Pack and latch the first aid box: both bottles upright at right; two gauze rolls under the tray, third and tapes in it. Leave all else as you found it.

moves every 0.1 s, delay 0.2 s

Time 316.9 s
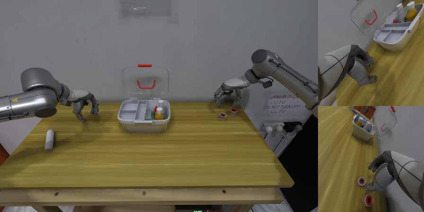C537 R585612402500600500406500533048t513519634i526582635m507583635r489544571e621568310 L428610375499600502455501411038t514476634i526423635m507422635r489456571e362555284 E505537

L455505485499518500500
L455506485499519500500
L457505486499519500500
L458505486498519501500
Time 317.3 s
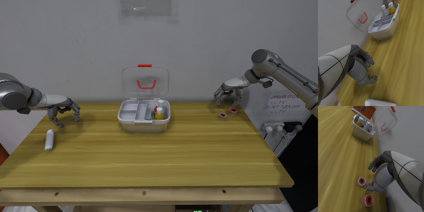C537 R585612402500600500406500533048t513519634i526582635m507583635r489544571e621568310 L406613368500600502430501429038t514476634i526423635m507422635r489456571e357544270 E505537

L464504487498519501500
L471504489499518500500
L481503492499514500500
L489502495499509500500
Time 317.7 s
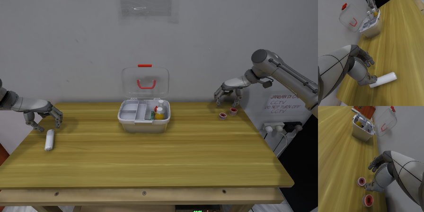C537 R585612402500600500406500533048t513519634i526582635m507583635r489544571e621568310 L390615363500600501413501450038t514476634i526423635m507422635r489456571e356544268 E505537

L495500497499505501500
hold
hold
hold
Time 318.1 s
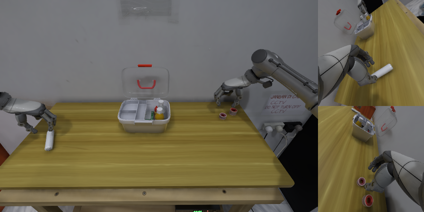C537 R585612402500600500406500533048t513519634i526582635m507583635r489544571e621568310 L387615362500600501409500458038t514476634i526423635m507422635r489456571e356546269 E505537

hold
hold
L502499499
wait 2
L501498499
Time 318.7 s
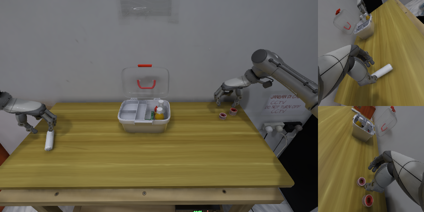C537 R585612402500600500406500533048t513519634i526582635m507583635r489544571e621568310 L387616362500600500409500458038t514476634i526423635m507422635r489456571e356546269 E505537

hold
L501499499
L502503499
L502509499
L503516499500499500500
L504522500
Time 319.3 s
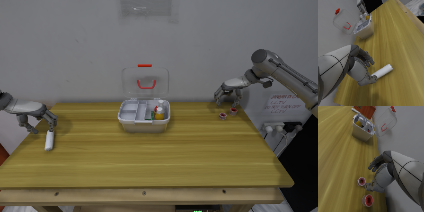C537 R585612402500600500406500533048t513519634i526582635m507583635r489544571e621568310 L388618362500600500409500458038t514476634i526423635m507422635r489456571e356547269 E505537

L504523500
L502519499500500500500
L501513498
L501507499
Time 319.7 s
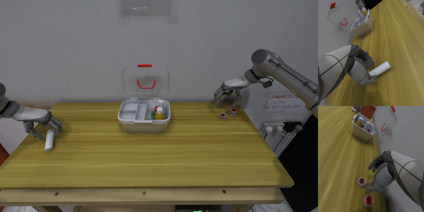C537 R585612402500600500406500533048t513519634i526582635m507583635r489544571e621568310 L389627362500600500410500457038t514476634i526423635m507422635r489456571e356551271 E505537

L501502499
hold
hold
Lt500499500i500501500m500501500
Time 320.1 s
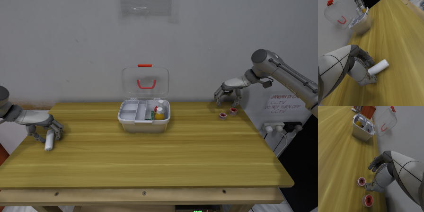C537 R585612402500600500406500533048t513519634i526582635m507583635r489544571e621568310 L389629362500600500410500457038t514476634i526423635m507422635r489456571e356552271 E505537

Lt501496500i500505500m500504500
hold
Lt501496500i500505500m500504500
Li500505500m500504500
Lt500497500m500504500
Lm500504500
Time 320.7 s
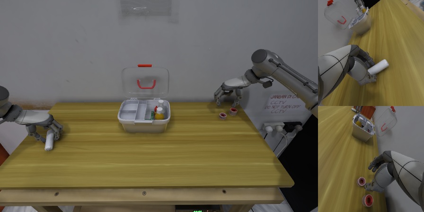C537 R585612402500600500406500533048t513519634i526582635m507583635r489544571e621568310 L389629362500600500410500457028t515472634i526428635m507427635r489456571e356552271 E505537

Lt500497500
Lt500499500i499502500m500501500
Lt500493499i499505499m500503499r500500498
Lt501487497i499507498m500506498r500500497
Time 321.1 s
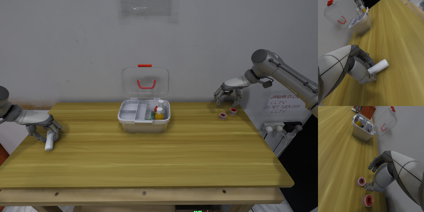C537 R585612402500600500406500533048t513519634i526582635m507583635r489544571e621568310 L389629362500600500410500457023t515470634i526431635m507431635r489456571e356552271 E505537

Lt501487497i499507498m500506498r500500497
Lt500491498r500500497
Lt500497499i500503500m500502500r500500497
Lt499500500i500502500m500501500r500500497
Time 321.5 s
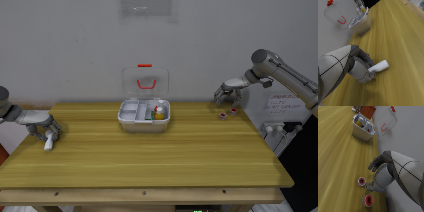C537 R585612402500600500406500533048t513519634i526582635m507583635r489544571e621568310 L389629362500600500410500457011t517462633i525436634m507435634r489456568e356552271 E505537

Lt499501500i500501500r500499497
Lt499501500m500501500
Lt499501500m500500501r500499500
L500494499500501500500r500500502
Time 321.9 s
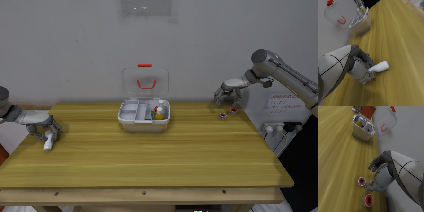C537 R585612402500600500406500533048t513519634i526582635m507583635r489544571e621568310 L389629362500600500410500457012t516464633i525437635m507435634r489456564e356552271 E505537

L501487499500502500500t500501500i500500501r500501503
L506480501500503500500r500501503
L514475503500504500500r500500503e503495507
L527475506500505500500t500500501r500500502e505497513
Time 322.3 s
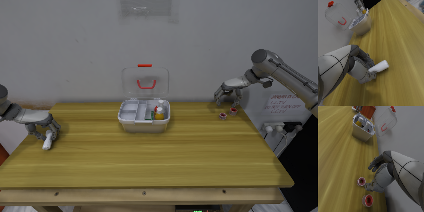C537 R585612402500600500406500533048t513519634i526582635m507583635r489544571e621568310 L389627362500600500409500459014t516466633i525436635m507434635r489456566e356552271 E505537

R501499499 L539477509500506500500r500500502e507501518
L546480511500506500500
L548482512500505500500t500498500i500501500m500501500
L548483512500505500500
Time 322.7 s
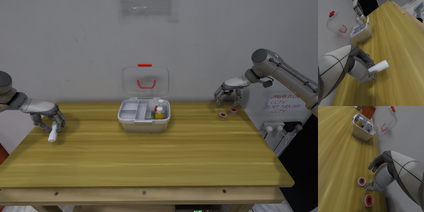C537 R585612402500600500406500533048t513519634i526582635m507583635r489544571e621568310 L402616366500600500406500466016t516467634i525436636m507435635r489456569e359550278 E505537

L548483512500506500500r500500501
L549483512501505499500i500502499m500502499
L549483512501505499500t500498499
Re496500504 L549484512500506500500m500501500e522505534
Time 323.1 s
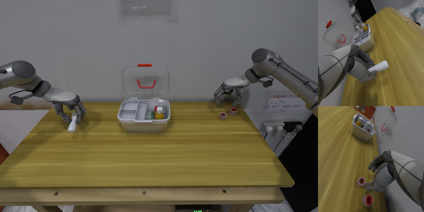C537 R585612402500600500406500533048t513519634i526582635m507583635r489544571e621568310 L420610371500600499404500473014t516466635i525437636m507435636r489456570e363552286 E505537

L549485512500506500500t500498500
L550487512501505500500
L549490512501505500500
L550492513501505499500
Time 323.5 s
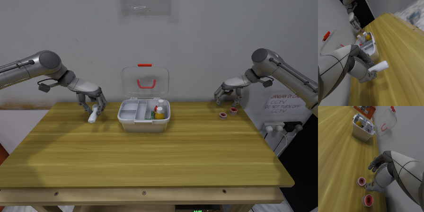C537 R585612402500600500406500533048t513519634i526582635m507583635r489544571e621568310 L444602377500600500402500483013t516466634i526438635m507435636r489456570e374555303 E505537

L550494513500505499500m500502499e535504533
L549495512500505500500i500501500
L546497511501506500500
L539498509501506500500
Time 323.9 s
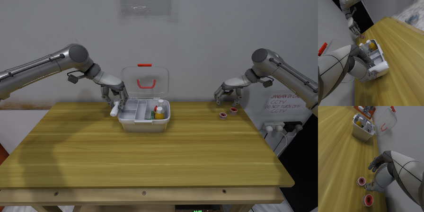C537 R585612401500600500406500533048t513519634i526582635m507583635r489544571e621568310 L465600383500600499400500490013t516466635i526438635m507436635r489456570e388557317 E505537

L531499507501505500500
L521499504501504499500
L512499502
L505499501500501500500
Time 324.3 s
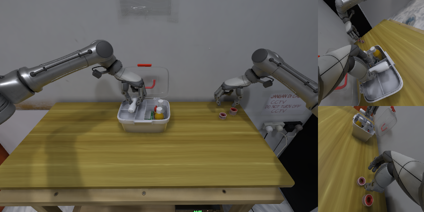C537 R585612401500600500406500533048t513519634i526582635m507583635r489544571e620568310 L481599388500600500400500499013t516466635i526438635m507436635r489456570e400559325 E505537

hold
hold
hold
hold
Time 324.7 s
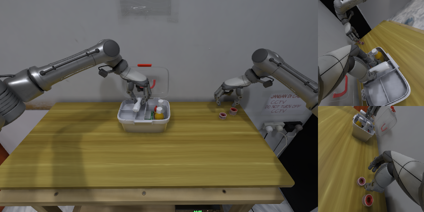C537 R585612401500600500406500533048t513519634i526582635m507583635r489544571e621568310 L483600388500600499400500500013t516466635i526438635m507436635r489456570e401559326 E505537

hold
L499499499
hold
L499499499
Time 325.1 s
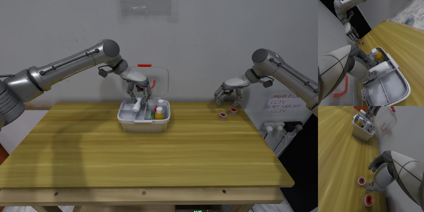C537 R585612401500600500406500533048t513519634i526582635m507583635r489544571e621568310 L483600388500600500400500500013t516466635i526438635m507436635r489456570e401559326 E505537

hold
hold
R499504499t500501500i500499500m500499500 L499503499501501500500
R499511499 L499508499
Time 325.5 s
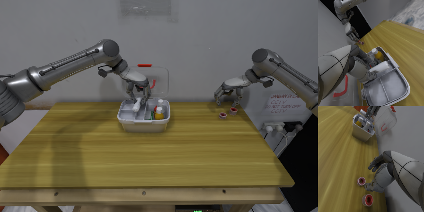C537 R585612401500600500406500533048t513519634i526582635m507583635r489544571e621568310 L483600388500600500400500500013t516466635i526438635m507436635r489456570e401559326 E505537

R499521499 L500512499
R499527500 L500514499
R499528499 L500512499
R499523499 L500507499
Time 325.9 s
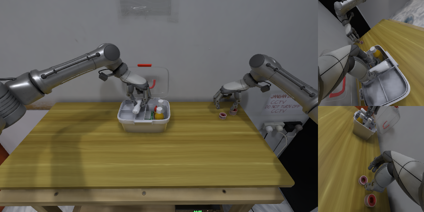C537 R584621402500600500406500533046t514520634i526582635m507582635r489544571e619572310 L483605389500600500400500501013t516466635i526438635m507436635r489456570e401561326 E505537

R499516499
R499509498 L499500498
R500503498
R500500499
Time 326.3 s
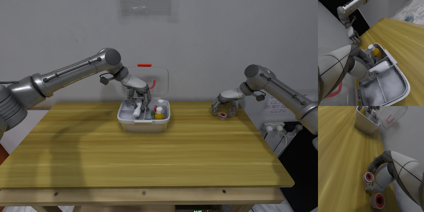C537 R584629402500600500406500533046t514520634i526582635m507582635r489544571e618576310 L483607388500600500400500501013t516466635i526438636m507436635r489456570e401563325 E505537

L500499499
Rt500502500i500498500m500498500
Rt501505500i500495500m500495500 Lt500499499i500499500m500499500
Rt501508500i500492500m500492500 Lt500502499i500494500m500495500r500500501
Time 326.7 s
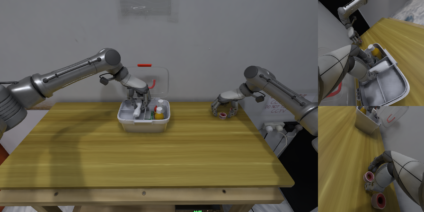C537 R584629402500600500406500533045t514520634i526581635m507582635r489544571e618576310 L483607388500600500400500501013t516466635i526438636m507436635r489456570e401563325 E505537

Rt502510500i500490500m500490500 Lt499504500i500492500m500493500
Rt500501500i500499500m500499500 Li500493500
Rt500505499i500498499m500498499r500500499
Rt501509498i499496499m500497499r500500497 Lt500501500
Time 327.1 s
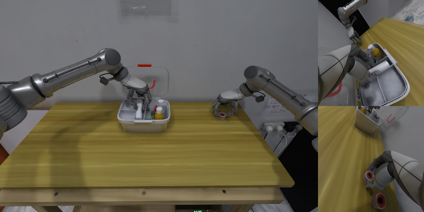C537 R584629402500600500406500533029t515528634i526573636m507573636r489544571e618576310 L483607388500600500400500501023t515469634i526430636m507430635r489456571e401563325 E505537

Rt501512497i499493498m500494498
Rt500510498i499494499r500500497
Rt500510498i499494499r500500497
Rt500510498m500495499r500500497
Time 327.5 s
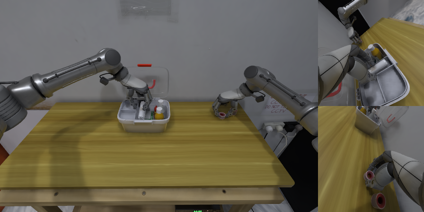C537 R584629402500600500406500533026t515530634i526573635m507572635r489544568e618576310 L483607388500600500400500501025t515470634i526429636m507429635r489456571e401563325 E505537

Rt500510498r500500497
Rt500510498r500501497
Rt500510498r500501497 Le503497502
R499493498t500506498i500496499m500497499r500501497 L500494499
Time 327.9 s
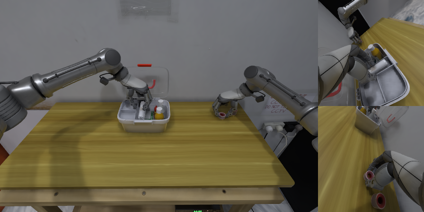C537 R584629402500600500406500533026t515530634i525572635m507572635r489544564e618576310 L483607388500600500400500501025t515470634i526429636m507429635r489456571e401563325 E505537

R499486498500501500500t500506498r500501498 L499486499
R493478497500503500500t500507498 L496481498
R483473496500504500500t500507498r500501499 L492479497t500498500i500502500m500501500
R469472493500504500500t500507499e503490500 L486483496500498500500t501495500i500505500m500504500
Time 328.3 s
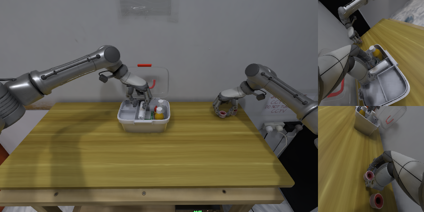C537 R584625401500600500406500535027t515529634i526572635m507572635r489545561e619575309 L482603388500600500400500501025t515470634i526429636m507429635r489456571e401561325 E505537

R458474490500504500500t500508498 L480489496500495500500t501494500i500506500m500505500
R451477489500504500500t500509498i499496499 L477494495500490500500t501495500i500506500m500505500
R449478489500504500500t500510498i499495499m500496499 L476496495500485500500t501495500i500506500m500505500
R449479489500504500500t500510498 L476497495500482500500t501495500i500506500m500505500
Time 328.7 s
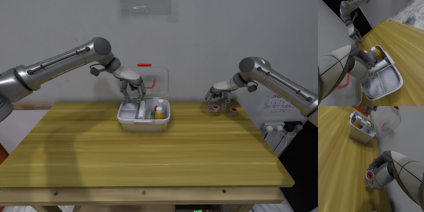C537 R569614399500600500409501540027t515529634i526572635m507572635r489546560e621571309 L476597387500600501400500496015t516465634i526434636m507433635r489456571e396557323 E505537

R450479489500504501500t500511498i499494499m500495499 L477496495500482499500t501495500i500506500m500505500e478493482
R450479489500503501500t500510498m500495498 L477497495500482499500t501495500i500506500m500505500e479493483
R450479489500503500500t500510498 L477497495500481500500t501495500i500505499m500505500e481492483
R449480489500504500500t500510497 L477497495500481500500t501496500m500505500
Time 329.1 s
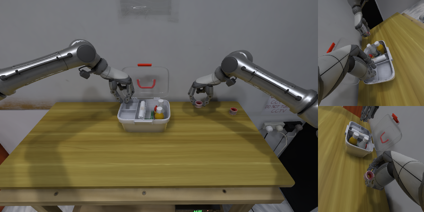C537 R545604394501600500411501546026t515530634i526572636m507572635r489546560e616568313 L464596385500600500406500466001t517458635i526442636m507440635r489456571e383554313 E505537

R450480489500504501500t500511497 L477497495500481500500t500496499i499504499m499502499
R449482489501504501500t500511497 L477497495500482500500t501491497i498505499m499504498r500500497
R448486488501504500500t500509498i499495499m500496499e471493515 L477497495500482500500t501490496i498506498
R448490488500504500500t500508499m500497499e469495514 L477497495500481500500t500496499i499503499m500501500r500500497
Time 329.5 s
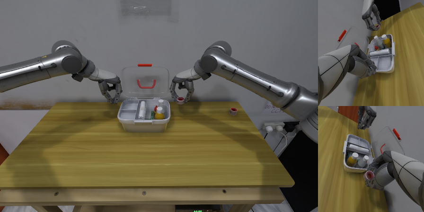C537 R525597390500600500414501551026t515530634i526572636m507572635r489546560e610566317 L456595384500600500417500444000t518455635i526445636m507444635r489456571e377551306 E505537

R448493488500504501500t500509498m500496499e466497514 L478497495500481500500t500497499r500500497
R447498488500504501500t500507498i499496499m500497499e465500512 L478497495500482501500t500497499r500500497
R447503488501504501500t500507498 L478497495500482501500r500499498
R449506489501504500500t500508498 L478497495500482500500
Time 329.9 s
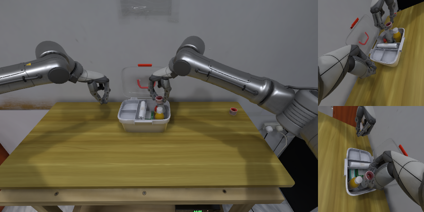C537 R499593384500600499418501557027t515529634i526572636m507572635r489546560e593563325 L444594382500600500439500421000t518455634i526445636m506445635r489456566e369548296 E505537

R452508489500504500500t500509498i500495499m500496499 L478497495500482500500t500496499
R458507490500504501500t500510498 L482497496500485500500t500496499
R466505492501504501500t500511497i499494498m500495498 L488497497500490500500t500496499
R478503495t500511497 L494498498500495501500t500496499
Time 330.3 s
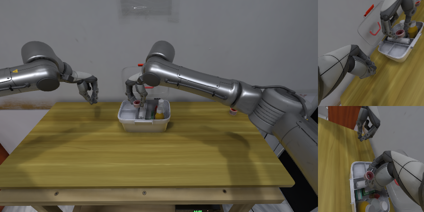C537 R478596380501600499422501562026t515529634i526572636m507572635r489546560e577564328 L435593380501600500461500408000t518455634i526445636m506445635r489455565e366546290 E505537

R487502496501502500500t500511497
R494501497t500511498
Rt500507498i500496499m500497499
Rt500507498 Lt500497499r500501501
